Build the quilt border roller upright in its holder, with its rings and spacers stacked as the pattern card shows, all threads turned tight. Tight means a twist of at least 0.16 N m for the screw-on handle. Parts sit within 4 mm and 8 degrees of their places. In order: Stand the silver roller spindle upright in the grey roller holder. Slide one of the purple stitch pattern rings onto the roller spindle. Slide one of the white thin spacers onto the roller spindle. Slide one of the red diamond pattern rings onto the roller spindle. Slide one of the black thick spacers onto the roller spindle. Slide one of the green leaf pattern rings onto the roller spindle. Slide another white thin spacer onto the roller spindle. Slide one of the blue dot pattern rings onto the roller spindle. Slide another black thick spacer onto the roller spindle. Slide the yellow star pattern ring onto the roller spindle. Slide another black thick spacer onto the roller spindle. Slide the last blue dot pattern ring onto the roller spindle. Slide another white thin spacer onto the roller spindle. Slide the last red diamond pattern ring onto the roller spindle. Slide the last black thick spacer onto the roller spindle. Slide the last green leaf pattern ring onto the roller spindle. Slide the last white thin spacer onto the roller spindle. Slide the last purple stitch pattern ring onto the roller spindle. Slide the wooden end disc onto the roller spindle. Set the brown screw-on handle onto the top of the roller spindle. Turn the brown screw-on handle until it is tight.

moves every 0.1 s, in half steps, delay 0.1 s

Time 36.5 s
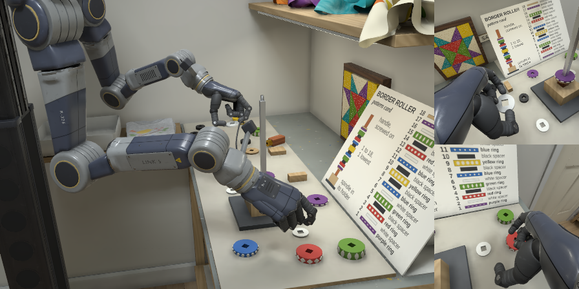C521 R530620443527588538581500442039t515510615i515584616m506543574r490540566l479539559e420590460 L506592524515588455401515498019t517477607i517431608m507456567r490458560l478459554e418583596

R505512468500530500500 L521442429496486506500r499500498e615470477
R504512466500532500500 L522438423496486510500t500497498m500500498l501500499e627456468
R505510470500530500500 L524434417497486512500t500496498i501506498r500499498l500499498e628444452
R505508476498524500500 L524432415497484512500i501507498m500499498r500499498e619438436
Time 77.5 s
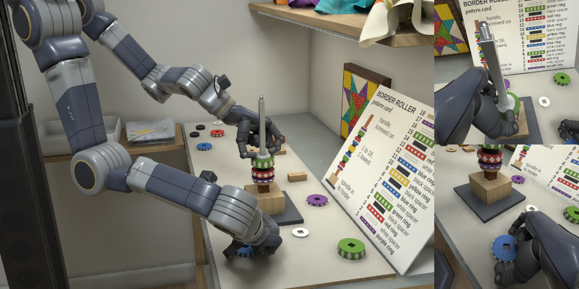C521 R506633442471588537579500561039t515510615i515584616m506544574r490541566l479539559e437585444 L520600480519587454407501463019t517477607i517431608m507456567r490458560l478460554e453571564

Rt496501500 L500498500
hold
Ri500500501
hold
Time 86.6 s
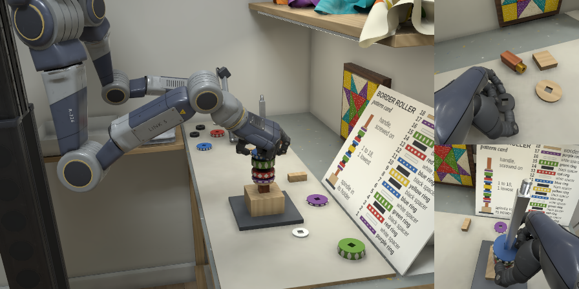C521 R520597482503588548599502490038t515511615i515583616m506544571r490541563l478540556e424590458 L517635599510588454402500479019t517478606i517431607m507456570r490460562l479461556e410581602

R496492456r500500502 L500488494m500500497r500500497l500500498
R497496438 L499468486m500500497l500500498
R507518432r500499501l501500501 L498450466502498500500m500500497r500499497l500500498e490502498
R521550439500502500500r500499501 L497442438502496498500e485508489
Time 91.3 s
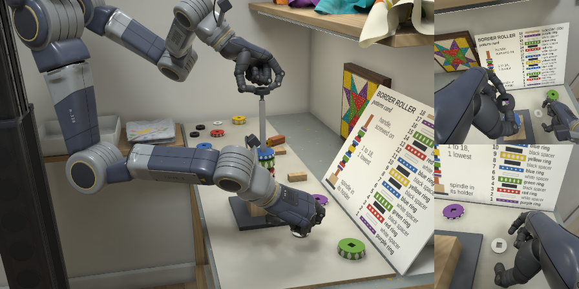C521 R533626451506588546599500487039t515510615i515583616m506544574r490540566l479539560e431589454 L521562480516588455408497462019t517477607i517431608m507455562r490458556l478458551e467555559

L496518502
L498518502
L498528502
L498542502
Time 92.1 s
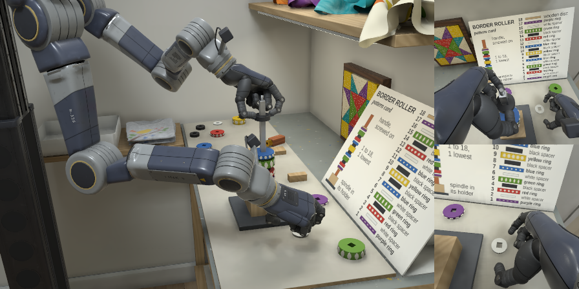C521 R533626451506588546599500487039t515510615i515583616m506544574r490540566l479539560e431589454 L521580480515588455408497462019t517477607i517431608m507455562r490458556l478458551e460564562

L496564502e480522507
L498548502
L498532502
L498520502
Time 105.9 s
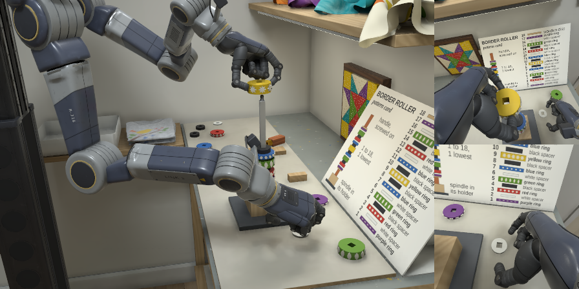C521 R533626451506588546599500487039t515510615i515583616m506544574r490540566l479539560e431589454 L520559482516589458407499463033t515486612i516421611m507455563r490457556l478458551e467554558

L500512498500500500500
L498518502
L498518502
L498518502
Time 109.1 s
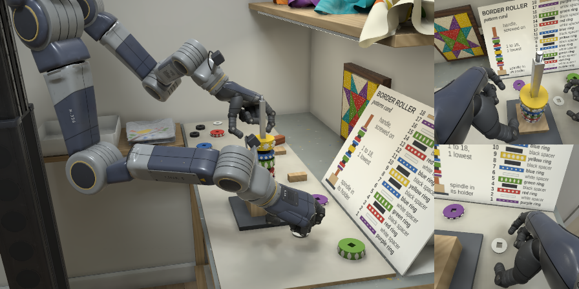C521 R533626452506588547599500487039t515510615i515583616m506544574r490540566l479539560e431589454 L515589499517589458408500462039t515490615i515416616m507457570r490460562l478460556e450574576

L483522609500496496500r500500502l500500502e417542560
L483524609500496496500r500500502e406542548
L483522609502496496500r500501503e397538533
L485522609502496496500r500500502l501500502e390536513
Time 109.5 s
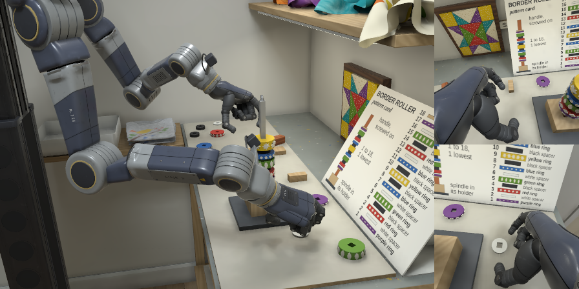C521 R533626452506588547599500487039t515510615i515583616m506544574r490540566l479539560e431589454 L512594523521589459409502459039t515490615i515416616m507457574r490460564l478460557e429583586

L485522609500496496500e385532491
L483524611500496496500r500500501e386528463
L483524609502496496500e395524429
L483522609502496494500l500501501e417516392
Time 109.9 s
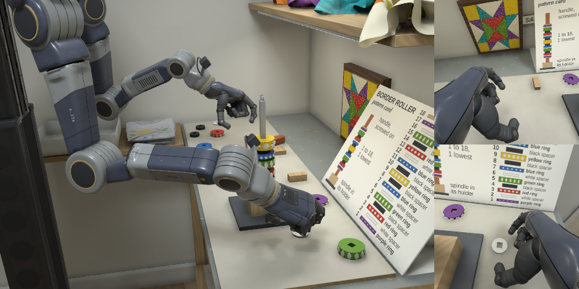C521 R533626452506588546599500487039t515510615i515583616m506544574r490540566l479539560e431589454 L509599546525588459410505457039t515490615i515416616m507457574r490460566l479460559e404590578

L483520609e448506378
L481520613500496496500e480498403
L477524613500496498500e498496452
L475526611502496500500
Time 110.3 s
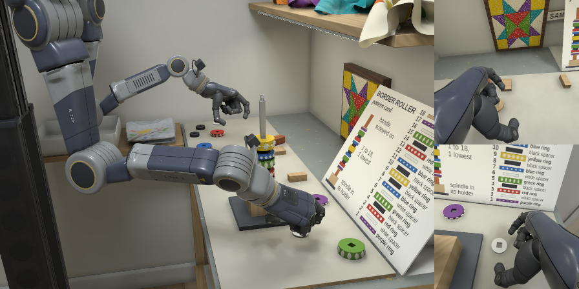C521 R533626451506588547599500487039t515510615i515583616m506544574r490540566l479539560e431589454 L506604569528587459411507455039t515490615i515416616m507457574r490460566l479461560e398590558

L475524611
L473524607500496502500
L469524608
L467522606500496504500
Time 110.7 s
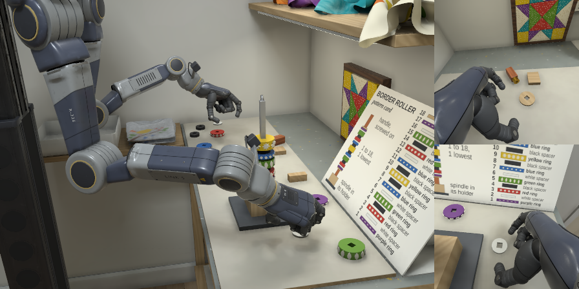C521 R533626452506588546599500487039t515510615i515583616m506544574r490540566l479539560e431589454 L500610593528587460412507453039t515490615i515416616m507457574r490460566l479461560e399590563

L463524604498496504500
L461524602498496504500
L457524600500496504500
L452524598500496504500e491494556
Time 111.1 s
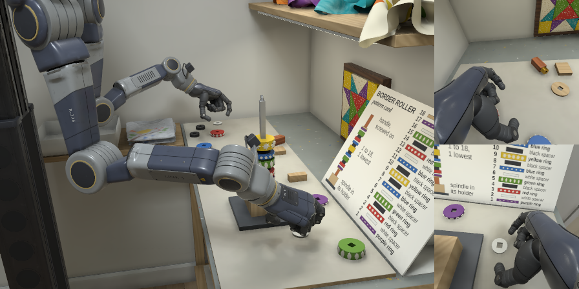C521 R533626452506588546599500487039t515510615i515583616m506544574r490540566l479539560e431589454 L492615616527588460413504450039t515490615i515416616m507457574r490460566l479461560e400590573

L448526594498496506500
L442528593
L440526587500496502500
L438526579500496502500e499492530
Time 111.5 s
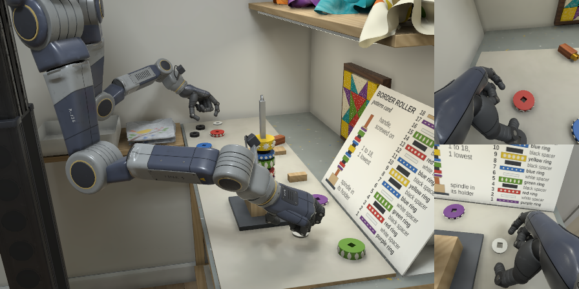C521 R533626452506588546599500487039t515510615i515583616m506544574r490540566l479539560e431589454 L480621636525588460415501448039t515490615i515416616m507457574r490460566l479461560e397588584

L447520563
L462514544
L479506523500498502500
L492502504
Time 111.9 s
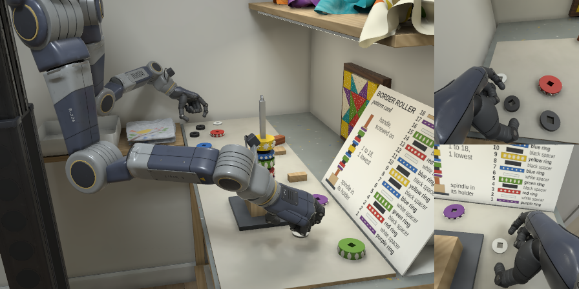C521 R533626452506588546599500487039t515510615i515583616m506544574r490540566l479539560e431589454 L472625646525588460415500447039t515490615i515416616m507457574r490460566l479461560e397587589

hold
hold
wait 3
L500498498
hold
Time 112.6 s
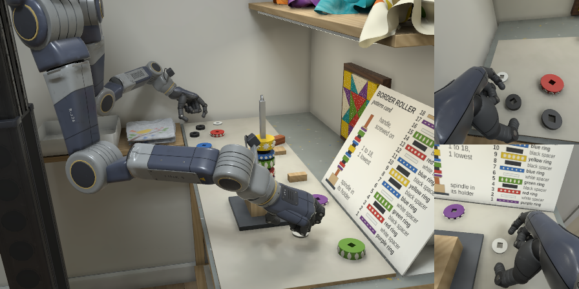C521 R533626452506588546599500487039t515510615i515583616m506544574r490540566l479539560e431589454 L472625646525588460415499447039t515490615i515416616m507457574r490460566l479461560e397587588

hold
hold
L510512496t500495493i500505493
L520526491502500498500
L522532489t501496493i501504493
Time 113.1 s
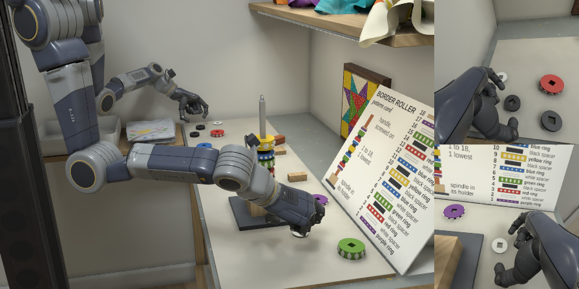C521 R533626452506588546599500487039t515510615i515583616m506544574r490540566l479539560e431589454 L473627645525588460415500447034t515487612i515420612m507457574r490460566l479461560e397587588

L518532491t500500501i499500500
L512530493500500500500t501497500i501504499m500500499r500500498l500499499
L504526496t500498499i500501499m499500500r500500499
Lt501496497i501503498m500500499r500500499
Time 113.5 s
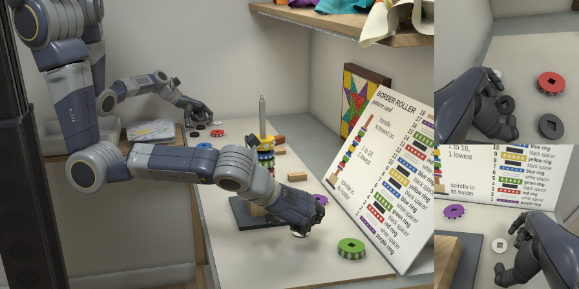C521 R533626452506588546599500487039t515510615i515583616m506544574r490540566l479539560e431589454 L477634644525588460415500447028t516483608i516424608m506457573r490460565l478461559e399587588

L498504500t500500498i500499499m500500501r500500501l501500501
hold
Lt500501500
Lt501496500i501504500
Lt501495500
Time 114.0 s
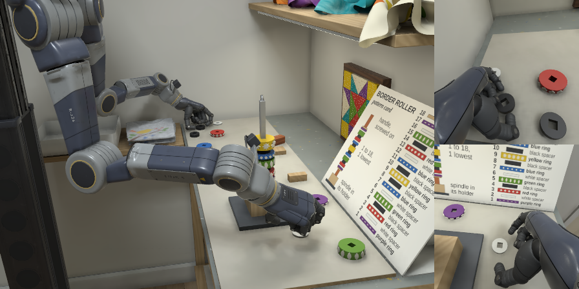C521 R533626452506588546599500487039t515510615i515583616m506544574r490540566l479539560e431589454 L477635644525588460415500447028t516483607i516423607m506457574r490460566l479461560e399587588

Li501505500
Lt500497500i500505500
Li500505500
Li500505500
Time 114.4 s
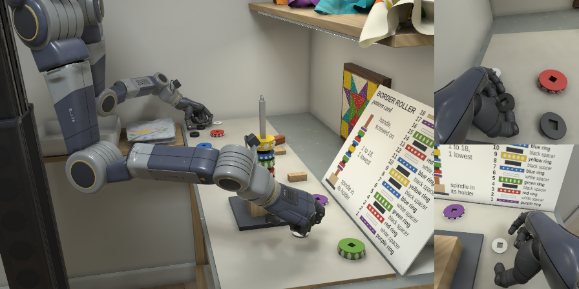C521 R533626452506588546599500487039t515510615i515583616m506544574r490540566l479539560e431589454 L477635644525588460415500447020t517478607i517429608m506457574r490460566l479461560e399587588

Lt500501499i500501499l500500499
Lt500498499i500502499m500500497r500500497l500500498
Lt500496498i500503498l500500497
Lt500496499m500500497r500500497
Lt501495499i501506499m500500497r500500497l501499497
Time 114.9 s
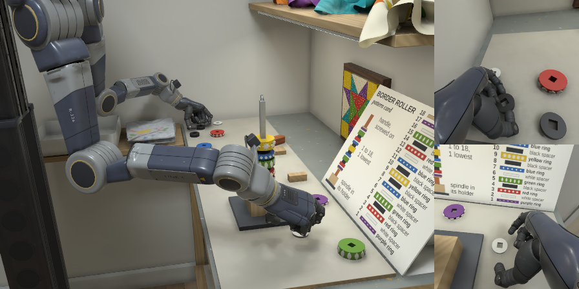C521 R533626452506588546599500487039t515510615i515583616m506544574r490540566l479539560e431589454 L477635644525588460415500447019t517477606i517431607m506457572r490460564l479461558e399587588

Lm500500497r500500497
L500494496t500495499m500500497r500500497l501499498
L503478488500502500500i501506498m500500497r500499497l500500498
L509458474500504500500
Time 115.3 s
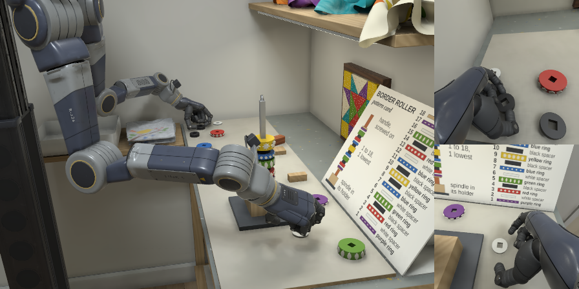C521 R533626452506588546599500487039t515510615i515583616m506544574r490540566l479539560e431589454 L477634644525588460415500447018t517477607i517431608m506457568r490460560l479459554e399587587

L520446449500506500500m500500497r500499497l500500498
L529444425500510500500
L534446412500512500500
L534446408500512500500m500499498r500499499l500499499
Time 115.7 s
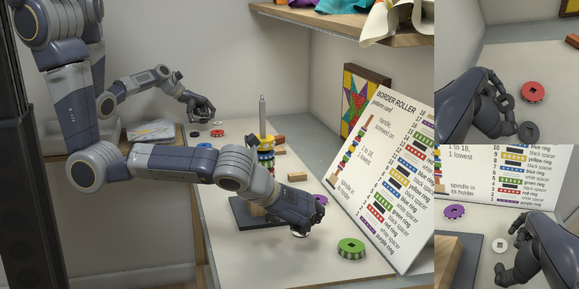C521 R533626452506588546599500487039t515510615i515583616m506544574r490540566l479539560e431589454 L482623631523588459412500452018t517477607i517431608m506457565r490459557l479459552e400589580

L532448406500514500500
L532450406498514500500
L532452406498512500500m500499499r499499499
L530452405500512500500
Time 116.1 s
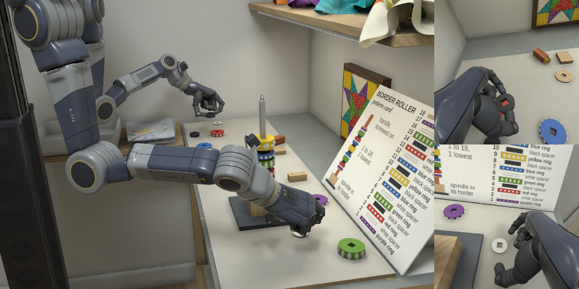C521 R533626452506588546599500487039t515510615i515583616m506544574r490540566l479539560e431589454 L489612611519588457408500460019t517477607i517431608m506456563r490458556l478458551e400590574

L530454405500512498500
L530456403498512498500e498500506
L528456403498512500500
L526456405500512500500
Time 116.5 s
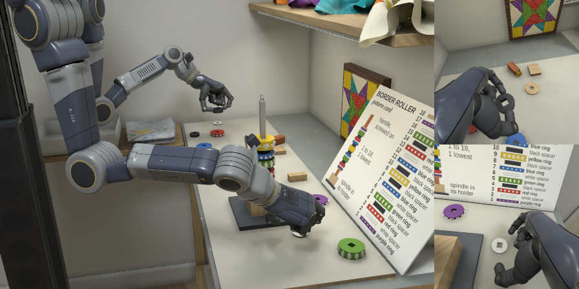C521 R533626452506588546599500487039t515510615i515583616m506544574r490540566l479539560e431589454 L496602590515588456405500468019t517477607i517431608m506455562r490458556l478458551e401590574

L527458401500512500500
L527458401500512500500
L525458401498512498500
L524458403498510498500
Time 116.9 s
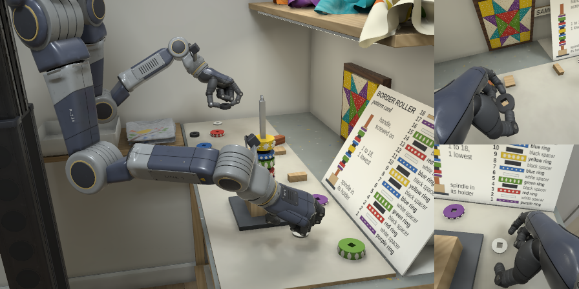C521 R533626452506588546599500487039t515510615i515583616m506544574r490540566l479539560e431589454 L502593568510589455403500477019t517477607i517431608m506455562r490458556l478458551e406589583

L524458403500510500500e559480555
L521458401500512500500e573472553
L521460401498512498500e582470538
L521460399498512498500e589468524
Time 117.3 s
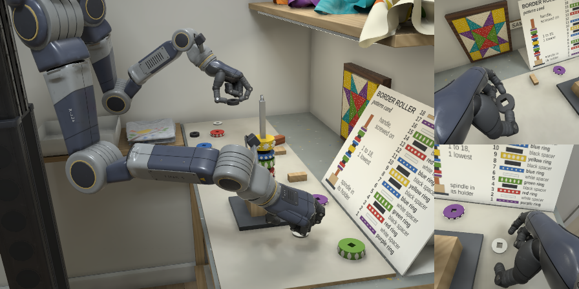C521 R533626452506588546599500487039t515510615i515583616m506544574r490540566l479539560e431589454 L507585549507589454401500484019t517477607i517431608m506455562r490458556l478458551e417585591

L521458399498512500500e595462510
L521458401500510500500e596458494
L521460401500510498500e591456482
L521460399498512498500e587454472
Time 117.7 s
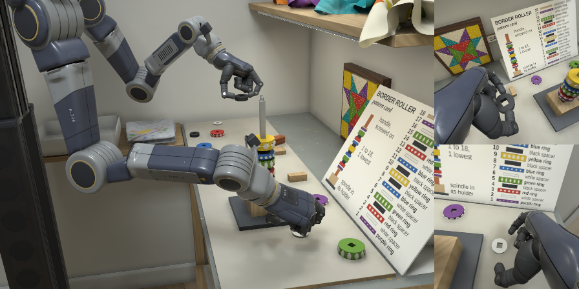C521 R533626452506588546599500487039t515510615i515583616m506544574r490540566l479539560e431589454 L512575524503589454400500494019t517477607i517431608m506455562r490458556l478458551e442574593

L519458401498512500500
L519458401500512500500
L520458403500510498500
L518462407498510498500
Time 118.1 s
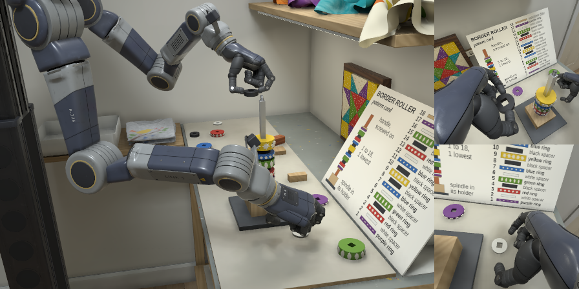C521 R533626452506588546599500487039t515510615i515583616m506544574r490540566l479539560e431589454 L517567502498589454400500503019t517477607i517431608m506455562r490458556l478458551e459563582

L515468425498508498500e542458456
L512476447498506498500
L505488476
L500496496
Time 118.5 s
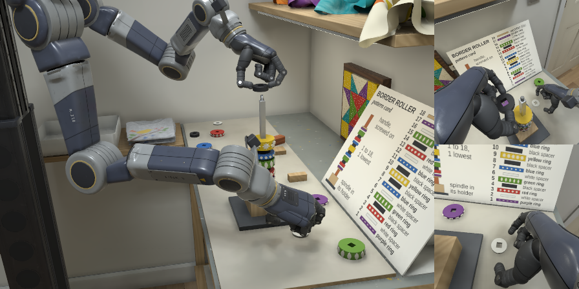C521 R533626451506588546599500487039t515510615i515583616m506544574r490540566l479539560e431589454 L521561487496588453400500509019t517477607i517431608m506455562r490458556l478458551e466556574

L498498504500500500500
hold
hold
hold
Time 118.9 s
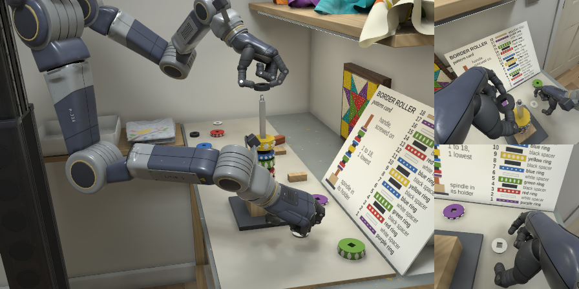C521 R533626451506588546599500487039t515510615i515583616m506544574r490540566l479539560e431589454 L521561487496588453400500509019t517477607i517431608m506455562r490458556l478458551e466556574

hold
L496500504
hold
L496498504
hold
L498498502
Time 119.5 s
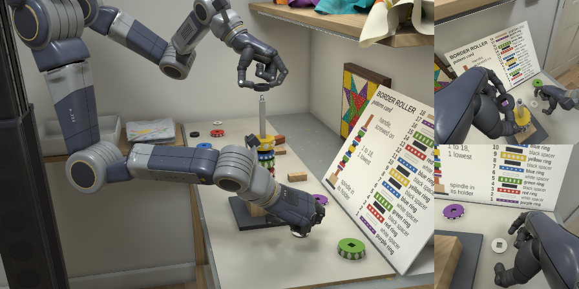C521 R533626451506588546599500487039t515510615i515583616m506544574r490540566l479539560e431589454 L521561487496588453400500509019t517477607i517431608m506455562r490458556l478458551e466557574

hold
L498498496
L495496486500498500500
L495496476500496500500
L497498470500496500500
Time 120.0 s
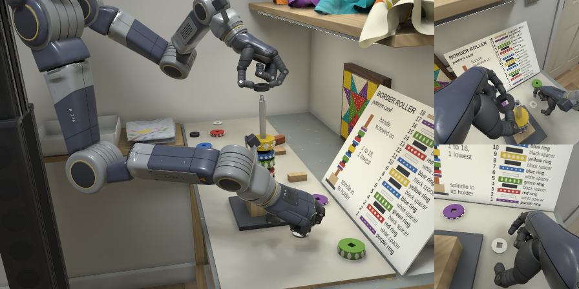C521 R533626452506588546599500487039t515510615i515583616m506544574r490540566l479539560e431589454 L520560484496588453400500507019t517477607i517431608m506455562r490458556l478458551e467556572

L497500474
L495504484500498498500
L496510492
L496516498
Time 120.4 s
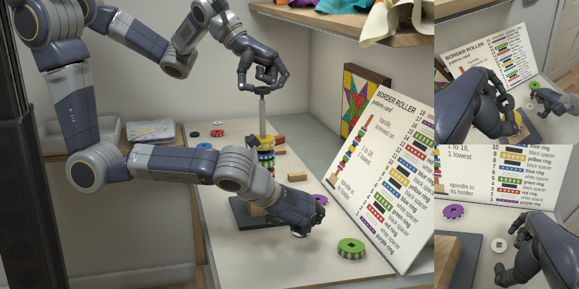C521 R533626451506588546599500487039t515510615i515583616m506544574r490540566l479539560e431589454 L520562480498588453400500506019t517477607i517431608m506455562r490458556l478458551e467555569

L498518502
L498518502
L498524502
L496536502
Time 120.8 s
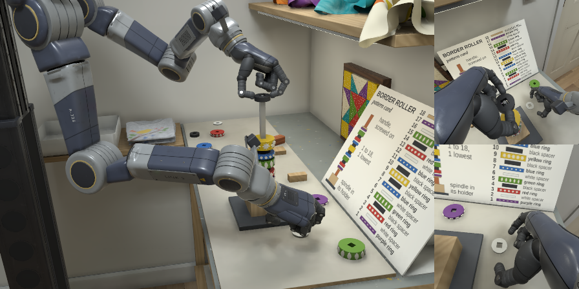C521 R533626451506588546599500487039t515510615i515583616m506544574r490540566l479539560e431589454 L520566480498588453400501506019t517477607i517431608m506455562r490458556l478458551e465558569

L496552502e484522509
L498566502e480526511
L498570502
L498558502
